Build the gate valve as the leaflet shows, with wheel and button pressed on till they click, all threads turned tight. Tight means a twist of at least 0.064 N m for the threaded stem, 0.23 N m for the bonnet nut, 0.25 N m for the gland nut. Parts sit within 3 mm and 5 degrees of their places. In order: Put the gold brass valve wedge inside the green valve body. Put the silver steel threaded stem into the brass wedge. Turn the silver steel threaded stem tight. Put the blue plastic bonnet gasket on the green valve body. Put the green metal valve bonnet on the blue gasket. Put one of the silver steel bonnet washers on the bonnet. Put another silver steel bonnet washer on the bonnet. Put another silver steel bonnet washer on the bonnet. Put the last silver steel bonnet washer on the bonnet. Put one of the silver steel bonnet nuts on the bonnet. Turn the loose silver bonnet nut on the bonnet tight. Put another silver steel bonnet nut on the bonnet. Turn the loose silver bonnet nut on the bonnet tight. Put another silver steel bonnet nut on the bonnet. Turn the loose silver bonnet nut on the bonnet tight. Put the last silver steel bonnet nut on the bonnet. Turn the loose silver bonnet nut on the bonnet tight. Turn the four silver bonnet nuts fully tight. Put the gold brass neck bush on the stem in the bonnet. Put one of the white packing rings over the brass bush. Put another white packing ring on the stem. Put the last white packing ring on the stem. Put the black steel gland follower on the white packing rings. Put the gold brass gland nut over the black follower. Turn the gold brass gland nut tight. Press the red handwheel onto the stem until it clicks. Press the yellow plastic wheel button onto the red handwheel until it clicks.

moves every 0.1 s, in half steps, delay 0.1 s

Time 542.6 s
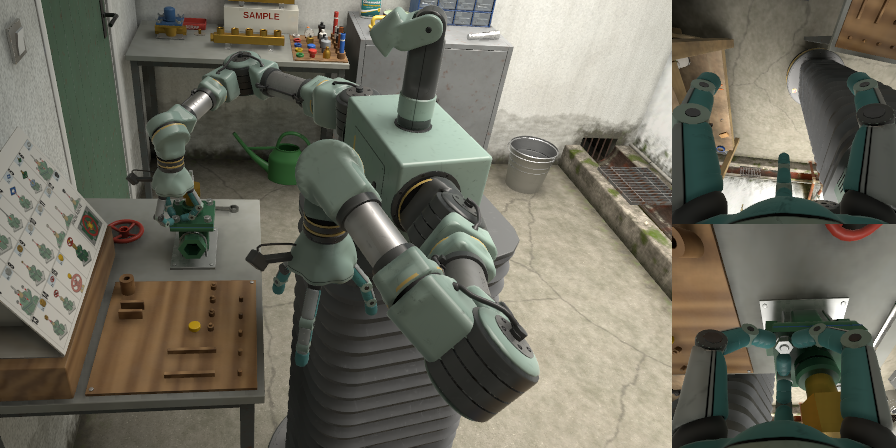C535 R422712548500600500542500591017t500484632i514508633m485508632e458638607 L507648407500600500427500568142t500582647i571459647m429459647e549611355

Rt500504500i495498500m504498500
Rt500504497i493496495m506496496
Rt500514489i480488481m520489482
R503498501500502500500t500520483i473484471m526485473
R502496499500508500500t500519484
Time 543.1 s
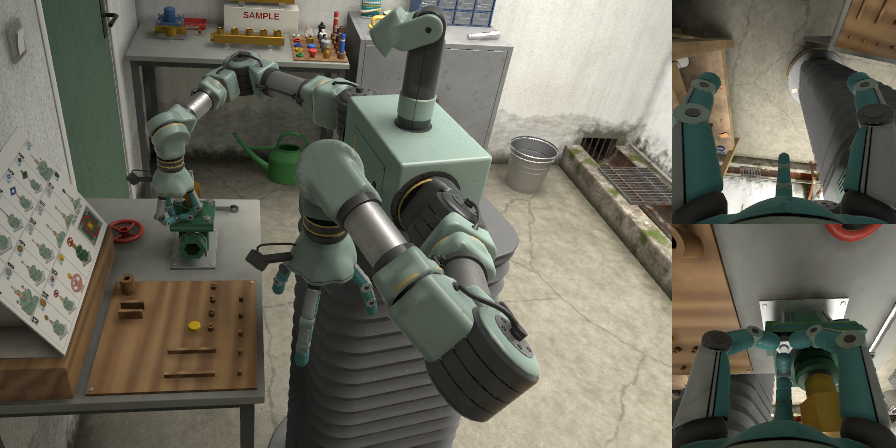C535 R422712548500600500542500591013t500486632i513507633m487507632e458638607 L507648407500600500427500568142t500582647i571459647m429459647e549611355

R503496501500514500500t500521482i472483467m527485470
R503496501498520501500t500523480i470482463m530484466
R503496501498522501500t500525477i469482458m532483461
R503496501500522500500
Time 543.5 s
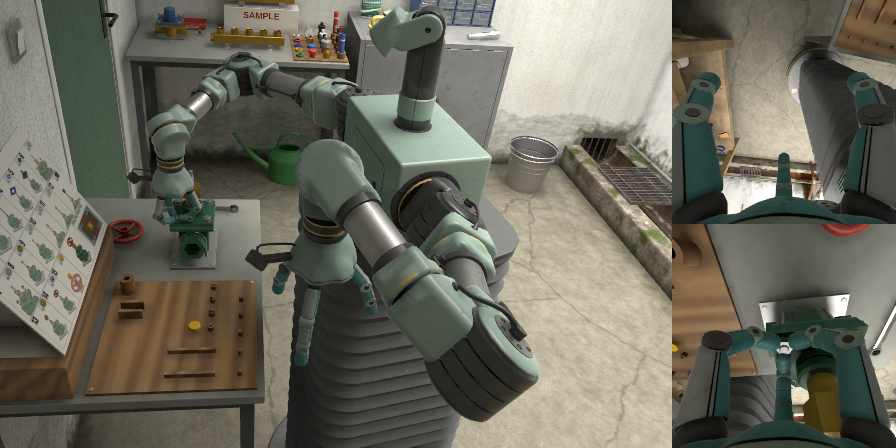C535 R422712548500600500550500587012t500487632i512507633m487507632e458638607 L507648407500600500427500568142t500582647i571459647m429459647e549611355

R503496501500522500500
R504496500500522500500i468482458
R504496500500522500500
hold
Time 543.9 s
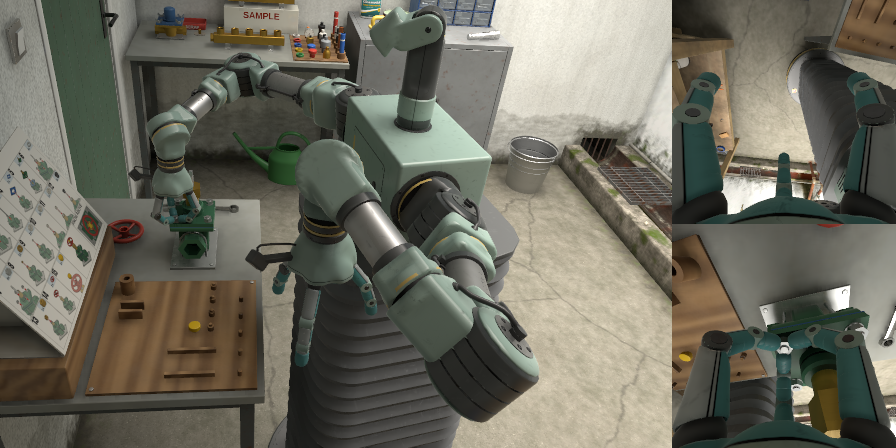C535 R422712548500600500562500578012t500487632i513506633m487507632e458639607 L507648407500600500427500568142t500582647i571459647m429459647e549611355

R504496500500508500500
hold
hold
Rt500519483i472486470m527485472
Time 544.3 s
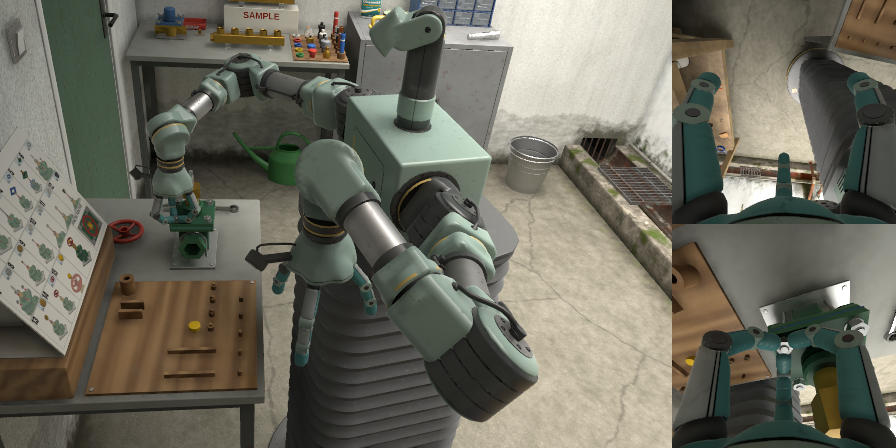C535 R422712548500600500565500576012t500487632i513506633m487507632e458639607 L507648407500600500427500568142t500582647i571459647m429459647e549611355

Rt500507495i488494492m511494493
Rt500499500i500500501m500500501
Rt500498500i502501500m499501500
Rt500497500i503502500m497502500
Rt500497499i503502499
hold
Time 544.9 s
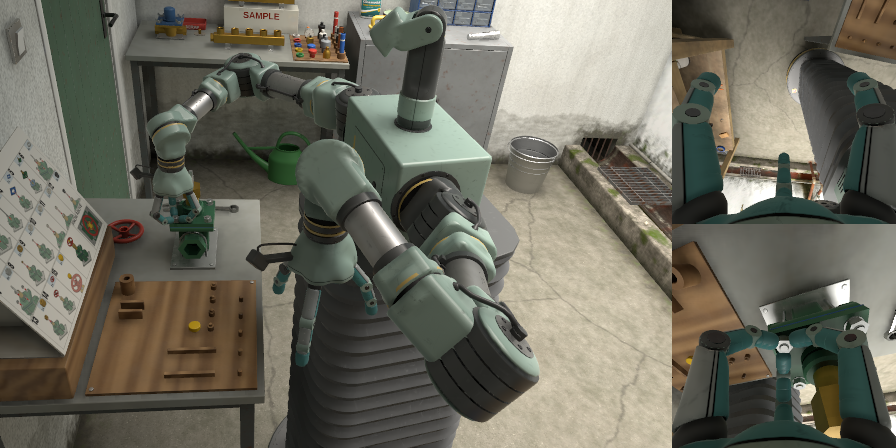C535 R422712548500600500565500576017t500484632i515507633m486508632e458639607 L508648407500600500427500568142t500582647i571459647m429459647e549611355

hold
Rt500499501
Ri500501500
Rm500501500
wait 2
R496466493
R486440487t500496500i503502500m496502500
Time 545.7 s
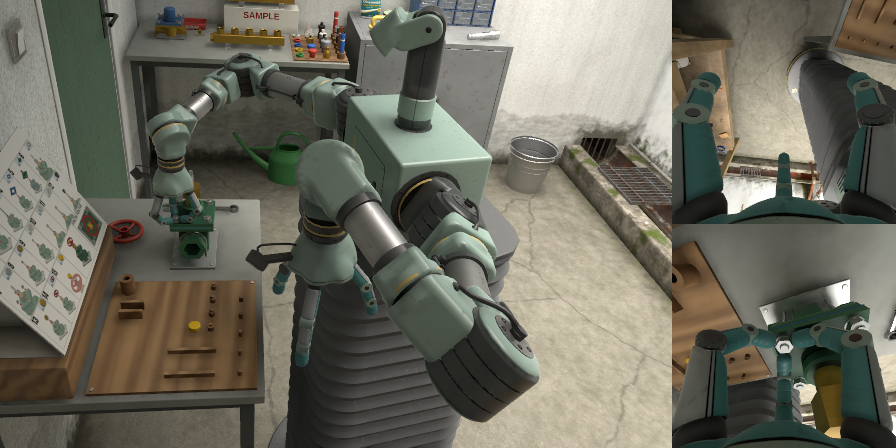C535 R422712548500600500565500576021t500482632i516509633m484509632e458639607 L507648407500600500427500568142t500582647i571459647m429459647e549611355

R459438489500508500500t500493500i505503500m494503500
R435466498500516500500t500494500i505503500
R418504521500526500500
R413536545500532500500
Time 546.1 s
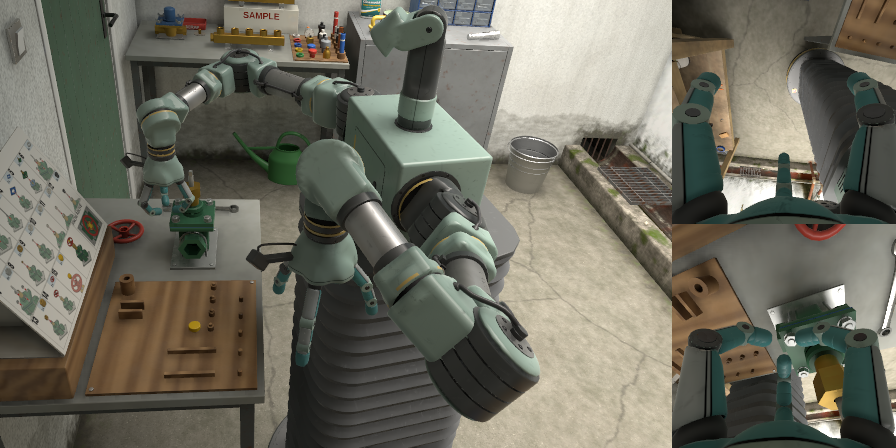C535 R414703546500600500569500572032t500475632i521512633m479512632e454636603 L508648406500600500427500568142t500582647i571459647m429459647e549611355

R414554563500538500500
R415558569501538502500
R417556568501538502500
R419556564501538502500
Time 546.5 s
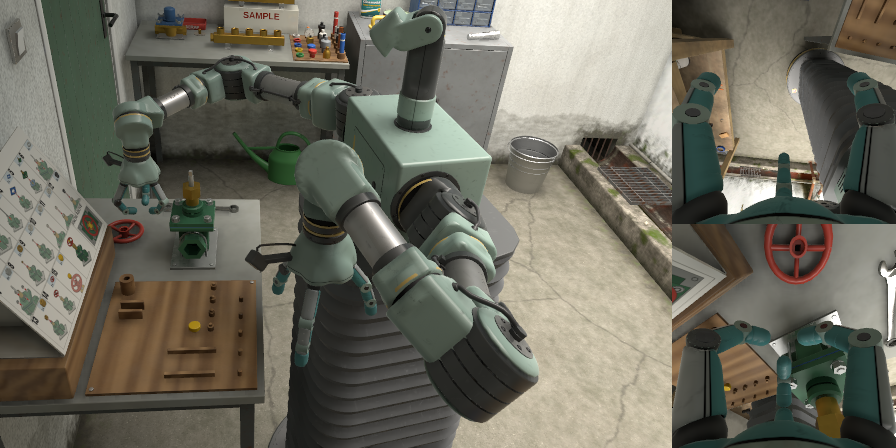C535 R398713557501600500584499555034t500475632i522512633m479512632e452641599 L507648407500600500427500568142t500582647i571459647m429459647e549611355

R426554556501538502500
R437554547501536502500
R459554533501528502500
R477548520
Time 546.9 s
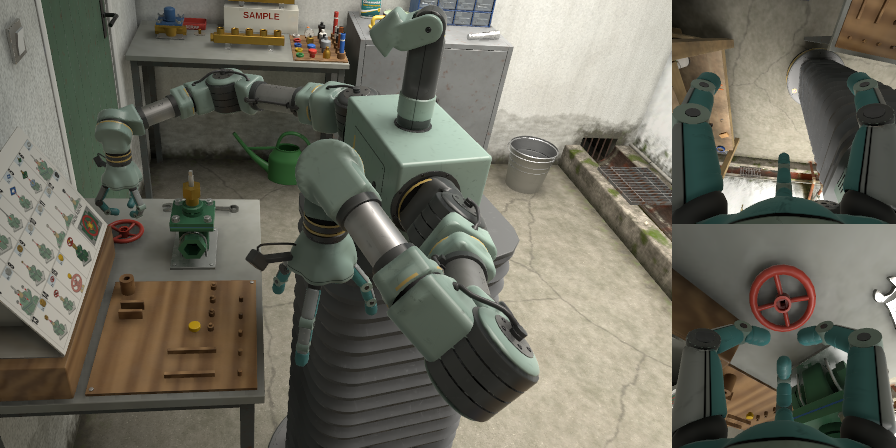C535 R385723566501600500594499534034t500475632i522512633m479512632e448647591 L507648407500600500427500568142t500582647i571459647m429459647e549611355

R492532509501506502500
R499512503501502502500
hold
hold
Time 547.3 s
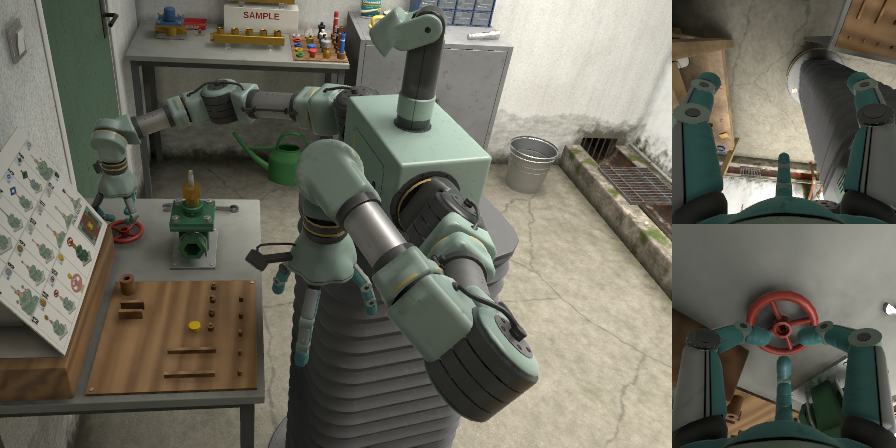C535 R382729568501600500595499530034t500475632i522512633m479512632e447650589 L507648407500600500427500568142t500582647i571459647m429459647e549611355

hold
R502526499
R502552499
R503558498
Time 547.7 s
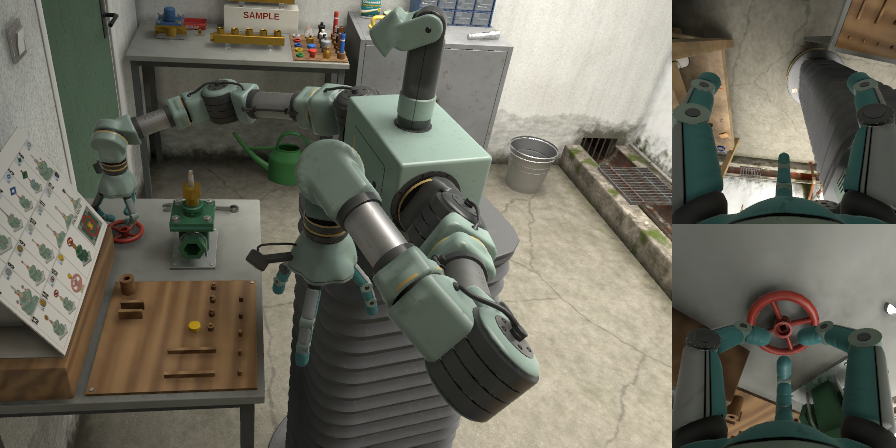C535 R382731568500600500595500530034t500475632i522512633m479512632e447652587 L508648407500600500427500568142t500582647i571459647m429459647e549611355

R502536499
R502514499
hold
R504500500
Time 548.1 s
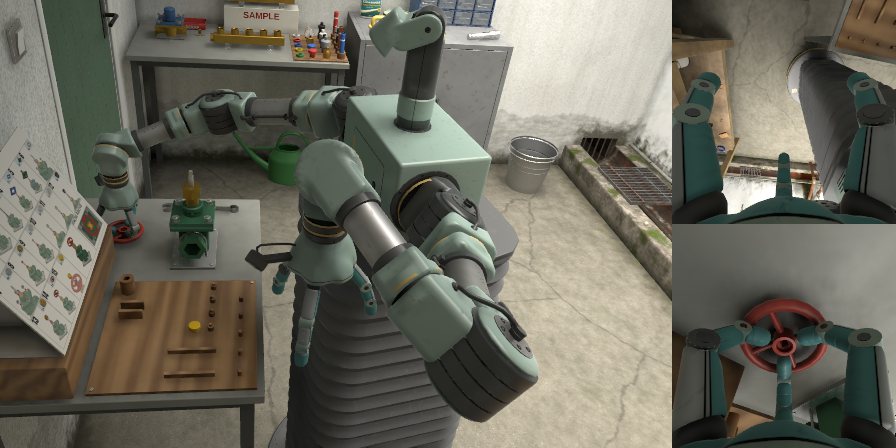C535 R382738568500600500595500530034t500475632i522512633m479512632e447655585 L507648407500600500427500568142t500582647i571459647m429459647e549611355

Rt500505500i496498500m503498500
Rt500506500i495498500m504498500
hold
R504500500500500500500t500504500i495498500m504498500
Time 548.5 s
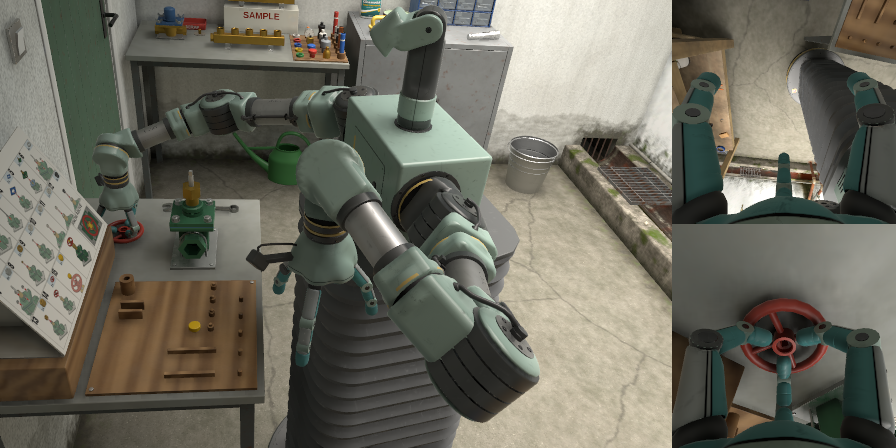C535 R382738568500600500595500530029t500478633i520511633m480511632e447655585 L508648407500600500427500568142t500582647i571459647m429459647e549611355

Rt500503500i495497500m504498500
Rt500503500i500499500m504498500
Rt500499500i499499499m501499500
R503500501t500506495i489494492m510494493
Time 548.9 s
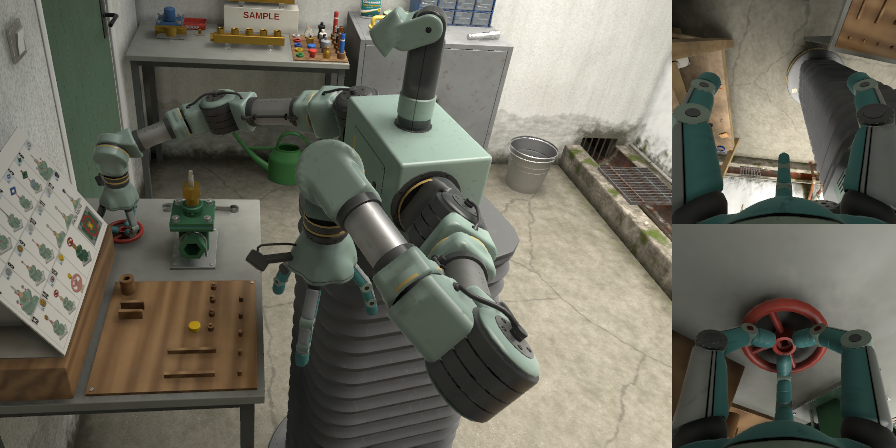C535 R382738568500600500595500530022t500481633i517510634m483510633e447655586 L508648407500600500427500568142t500582647i571459647m429459647e549611355

Rt500513491i480489484m518489485
Rt500518487i475486477m524487478
R503498501i476487479m523487479
R503492501
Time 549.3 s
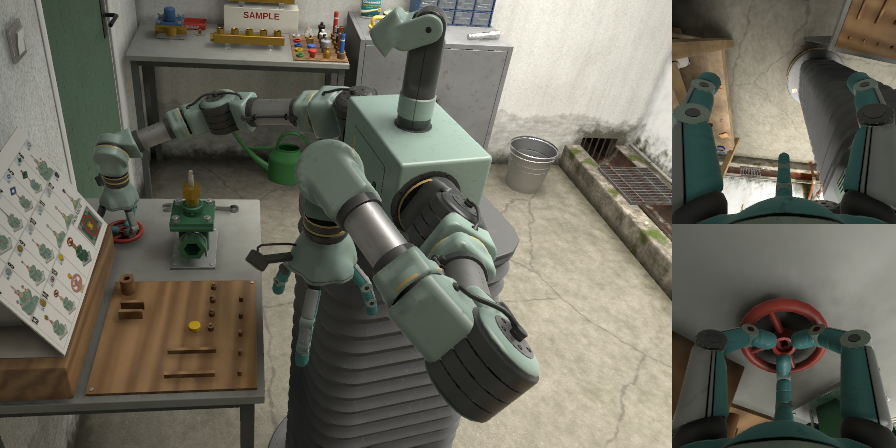C535 R382738568500600500595500530020t500482631i515509632m484509632e447655586 L507648407500600500427500568142t500582647i571459647m429459647e549611355

R503482501
R503462501t500515489i479487481m522489481
R503448501t500512492i483489486m518491486
R504454500t500511493i483490487m518491487
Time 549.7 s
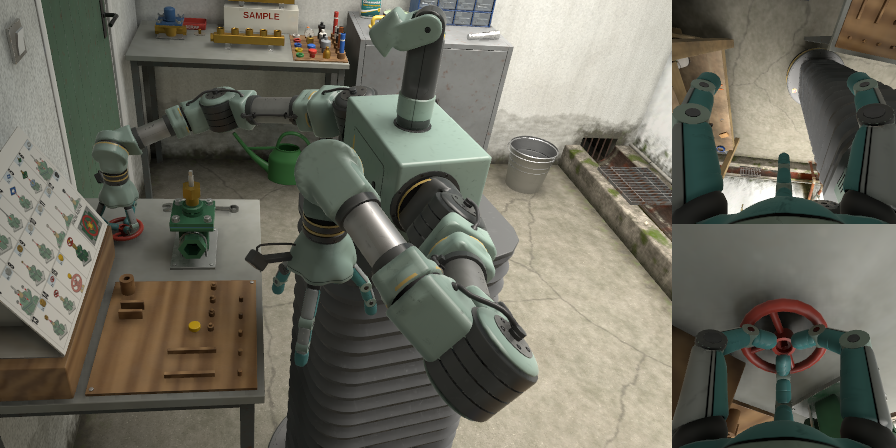C535 R382733568500600500595500530020t500482631i515509632m484508632e447653588 L507648407500600500427500568142t500582647i571459647m429459647e549611355

Rt500513491i481488484m520490484
Rt500515490i479487482m522489482
Rt500517488i477486479m524488479
hold
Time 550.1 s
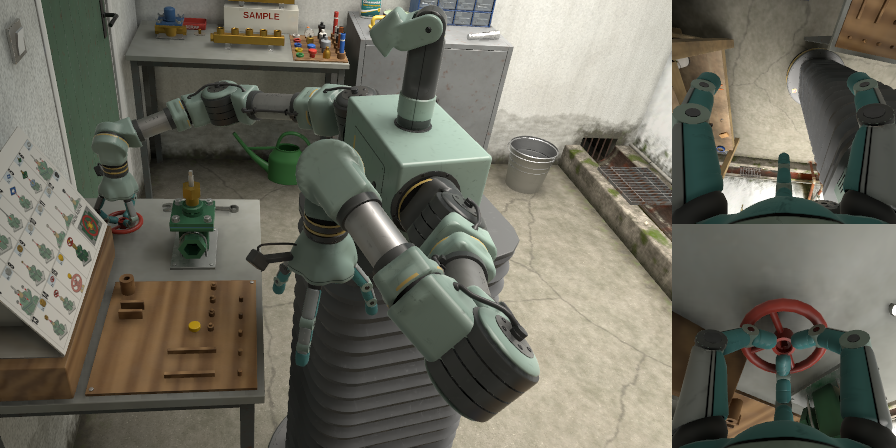C535 R383731568500600500596500530020t500482632i515509632m484508632e447651589 L508648407500600500427500568142t500582647i571459647m429459647e549611355

R503490498
R514462497500492500500
R528428496500486500500
R540396493500480500500
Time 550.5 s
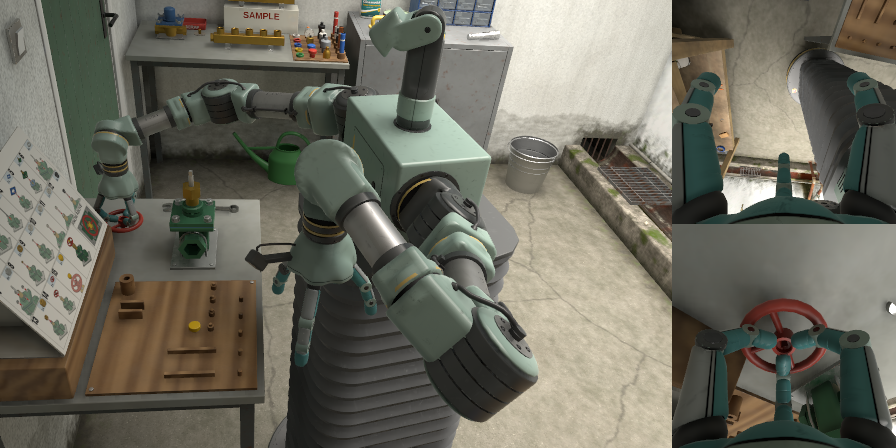C535 R383728567500600500595500532020t500482632i515509632m484508632e447650590 L507648407500600500427500568142t500582647i571459647m429459647e549611355

R546380492500480500500
R550372490500478500500
R551370489500480500500
R553372488499480498500
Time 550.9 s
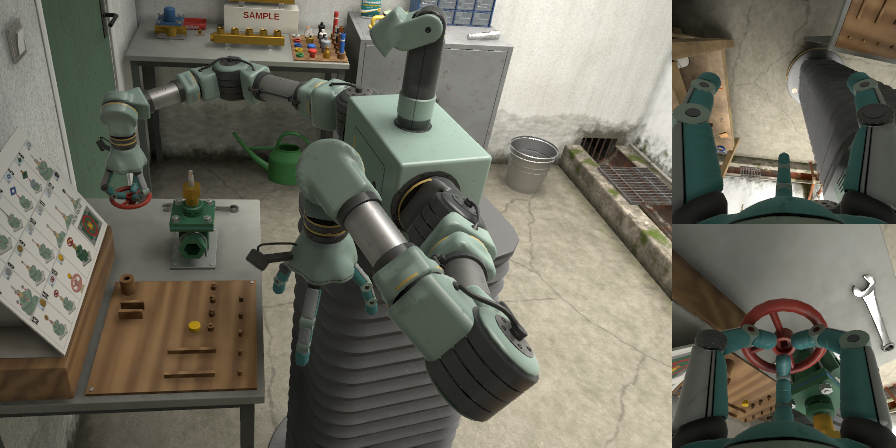C535 R392704566499600500589501545020t500482632i515509632m484508632e453636602 L508648407500600500427500568142t500582647i571459647m429459647e549611355

R559376487499480498500
R573384486499478498500
R585394484500478500500
R602414481500478500500
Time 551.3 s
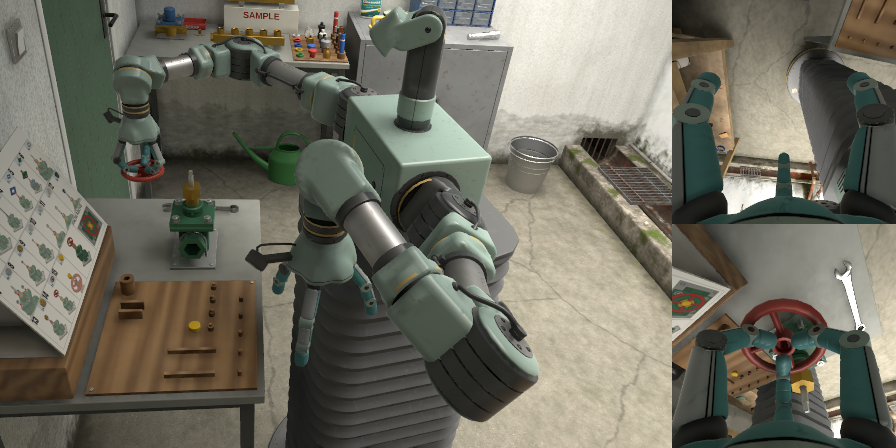C535 R404684563499600500582501557019t500482632i515509632m484508632e459627609 L507648407500600500427500568142t500582647i571459647m429459647e549611355

R612434478500480500500
R615454476499480498500
R607470478499480498500
R581498484501484497500
